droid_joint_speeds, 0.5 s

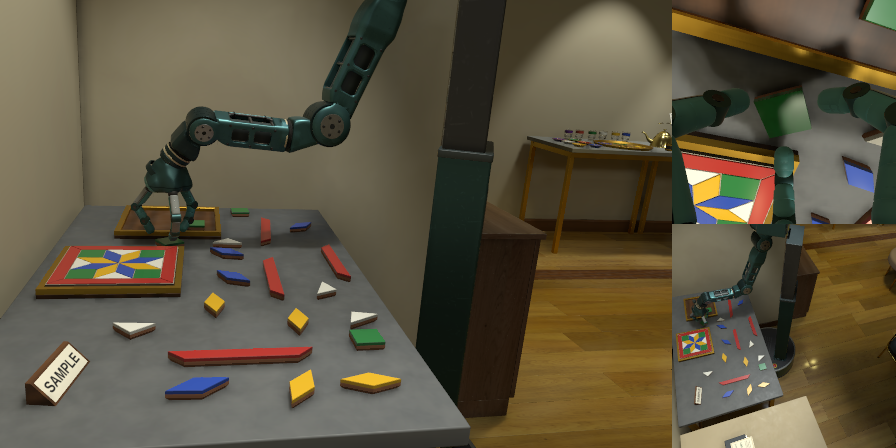R joints -33 15 79 -17 -58 -154, 476 221 32, 0 -1 -100, -98 -19 0, 61, tips 0 -39 146, 34 19 146, -34 20 146. Torso joints 762. Base. Camera -149 1350 419, 22 -94 -27, -97 -24 7

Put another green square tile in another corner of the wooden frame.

[-0.01, 0.01, -0.02, 0.01, 0.02, -0.01, 0.59, 0.000, 0.000, 0.000, 0.000, 0.000, 0.000, 0.000, 0.000, 0.000, 0.000, 0.000, 0.000, 0.000]
